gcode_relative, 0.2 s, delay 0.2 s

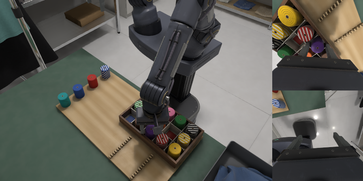R 281 -301 261, 0 0 -100, 0 -100 0, 110. L 498 338 72, 0 0 -100, 76 -65 0, 57. Base. Camera 806 611 780, -43 -49 -76, -75 66 -1

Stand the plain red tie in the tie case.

T2 G91 G1 X-0.5 Y-0.7 Z10.6
